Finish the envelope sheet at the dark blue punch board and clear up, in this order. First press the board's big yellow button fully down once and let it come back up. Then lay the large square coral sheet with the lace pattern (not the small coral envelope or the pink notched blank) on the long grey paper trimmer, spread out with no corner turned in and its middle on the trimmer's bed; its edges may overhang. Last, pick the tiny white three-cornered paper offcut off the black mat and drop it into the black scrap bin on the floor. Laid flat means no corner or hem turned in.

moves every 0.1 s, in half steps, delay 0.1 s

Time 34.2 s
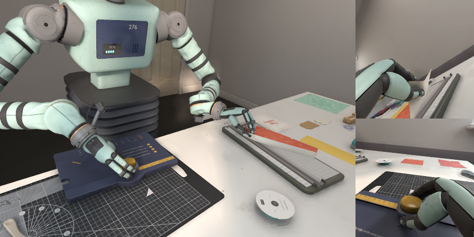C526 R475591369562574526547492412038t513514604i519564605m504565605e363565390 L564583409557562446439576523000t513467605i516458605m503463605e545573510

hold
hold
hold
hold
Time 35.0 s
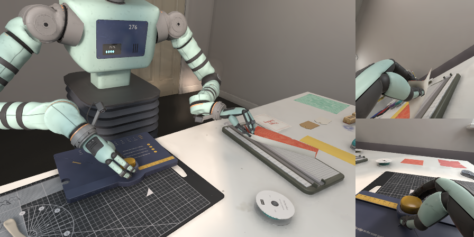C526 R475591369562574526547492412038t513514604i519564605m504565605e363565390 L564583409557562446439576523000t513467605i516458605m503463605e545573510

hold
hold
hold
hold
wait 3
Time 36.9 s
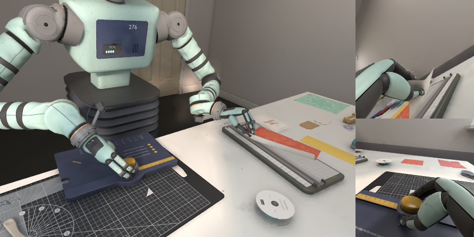C526 R475591369562574526547492412038t513513604i517564605m503564605e363565391 L564583409557562446439576523000t513466605i517457606m503463605e545573510

hold
hold
hold
hold
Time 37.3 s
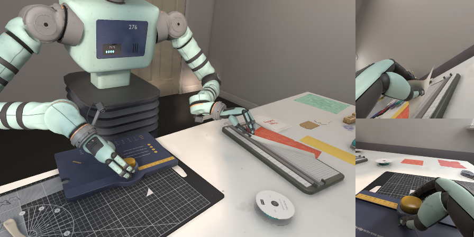C526 R475591369562574526547492412038t513513604i517564605m503564605e363565391 L564583409557562446439576523000t513466605i517457606m503463605e545573510

hold
hold
hold
hold
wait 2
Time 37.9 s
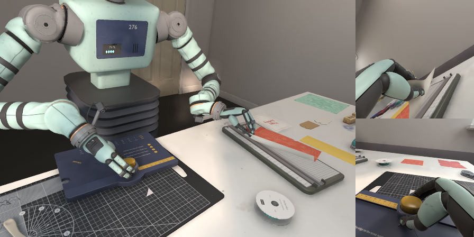C526 R475591369562574526547492412038t513513604i517564605m503564605e363565391 L564583409557562446439576523000t513466605i517457606m503463605e545573510

hold
hold
Rt502527493
hold
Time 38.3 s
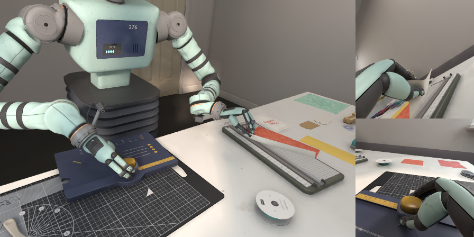C526 R475591369562574526547492412038t513513604i517564605m503564605e363565391 L564583409557562446439576523000t513466605i517457606m503463605e545573510

hold
hold
hold
hold
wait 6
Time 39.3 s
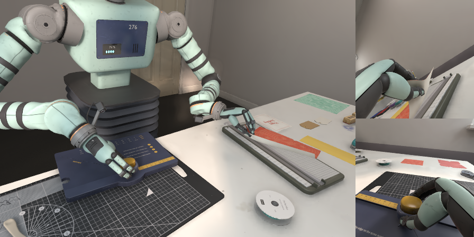C526 R475591369562574526547492412038t513513604i517563605m503564605e363565391 L564583409557562446439576523000t513466605i517457606m503463605e545573510

hold
hold
Rt501528493m500492499
hold
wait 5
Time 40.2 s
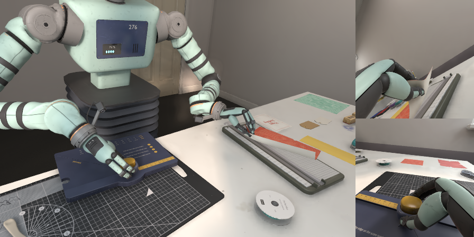C526 R475591369562574526547492412038t513513604i517563605m504564605e363565390 L564583409557562446439576523000t513466605i517457606m503463605e545573510

hold
hold
hold
hold
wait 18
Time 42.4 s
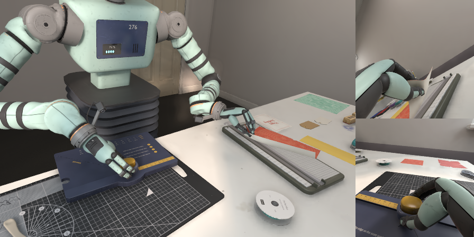C526 R475591369562574526547492412038t513513604i517563605m504564605e363565390 L564583409557562446439576523000t513466605i517457606m503463605e545573510

hold
hold
hold
hold
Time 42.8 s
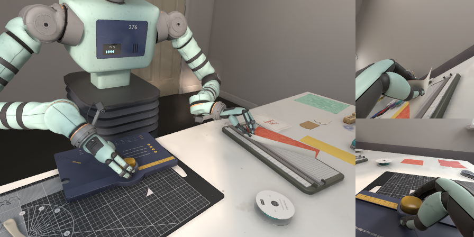C526 R475591369562574526547492412038t513513604i517563605m504564605e363565390 L564583409557562446439576523000t513466605i517457606m503463605e545573510

hold
hold
hold
hold
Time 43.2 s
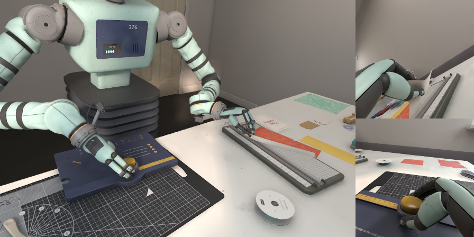C526 R475591369562574526547492412038t513513604i517563605m504564605e363565390 L564583409557562446439576523000t513466605i517457606m503463605e545573510

hold
hold
hold
hold
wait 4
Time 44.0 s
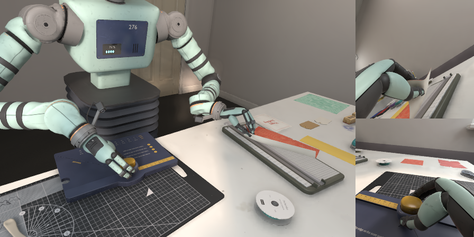C526 R475591369562574526547492412038t513513604i517563605m504564605e363565390 L564583409557562446439576523000t513466605i517457606m503463605e545573510

hold
hold
hold
hold
hold
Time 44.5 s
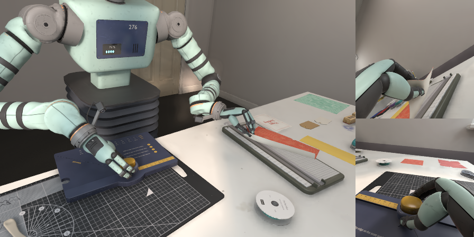C526 R475591369562574526547492412038t513513604i517563605m504564605e363565390 L564583409557562446439576523000t513466605i517457606m503463605e545573510

hold
hold
hold
hold
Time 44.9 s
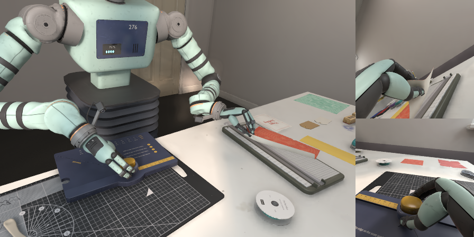C526 R475591369562574526547492412038t513513604i517563605m504564605e363565390 L564583409557562446439576523000t513466605i517457606m503463605e545573510

Lt501488495i500510496m501502498
Lt500498498i501500499m500493500
Lt500513500i501486501m500483502
Lt499521500i501481500m500475502
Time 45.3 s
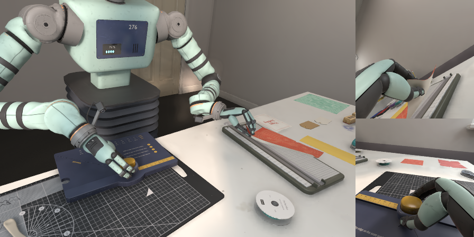C526 R475591369562574526547492412038t513513604i517563605m504564605e363565390 L564583409557562446439576523000t514466604i517456606m503460605e545573510

Lt499520500i500480499m500481500
Li500488499m500486499
Lt500505500
hold
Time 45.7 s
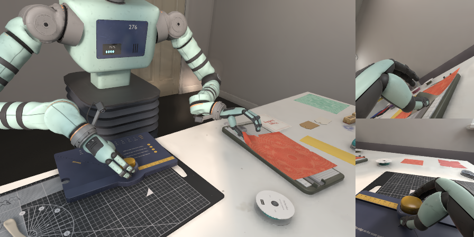C526 R475591369562574526547492412038t513513604i517563605m504564605e363565390 L564583409557562446439576523038t512486604i518435605m503436606e545573510

hold
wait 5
L493496504
L477488513
L460482520
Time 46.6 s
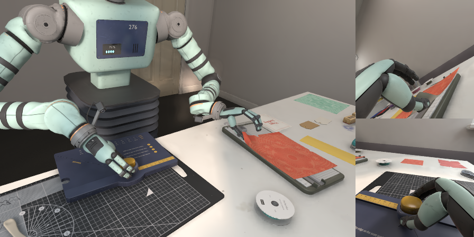C526 R475591369562574526547492412038t513513604i517563605m504564605e363565390 L564583409557562446439576523041t512487604i518434605m503434606e545573510

L445476525
L439474527
L449478524
L465484517
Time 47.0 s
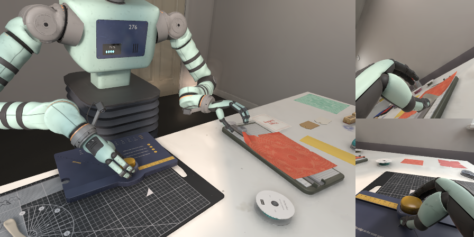C526 R475591369562574526547492412038t513513604i517564605m504564605e363565390 L553578414557562446439576523041t512487604i518434605m503434606e539577513

hold
L497496503
hold
hold
L495498497499504498500t500495500i500504500m500505500
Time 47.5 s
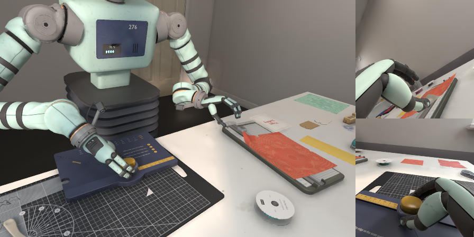C526 R475591369562574526547492412038t513513604i517563605m504564605e363565390 L548576416557562446439576523041t512487604i518434605m503434606e536578514

L491496492499508498500t500494500i500505500m500506500
L485494486499516498500i500505500m500506500
L480494481499524498500t500499500i500501500m500501500
L475492474499532498500t501490498i500506499m500503499
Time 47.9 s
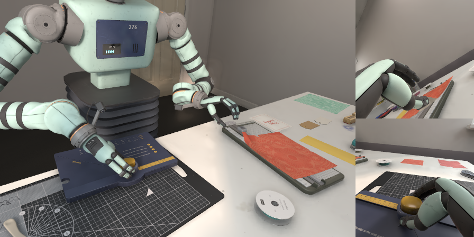C526 R475591369562574526547492412038t513513604i517563605m504564605e363565390 L546576414554561442442577527031t513483605i518439605m503439606e538577514

L472490471499536498500t500499500i500502500m500502500
L470488469498536499500t500493499i500505499m500504499
L469488468498538499500t500502501i500499501m501500500
L469490468499538496500m500499500
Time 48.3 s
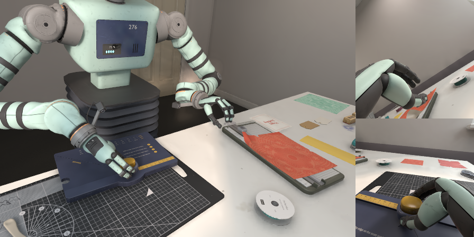C526 R475591369562574526547492412038t513513604i517563605m504564605e363565390 L540574407539560430451578539023t513478604i518443605m503442605e547571513

L472490469499538496500
L472490469499538498500
L471488467499538498500
L471488467499538496500
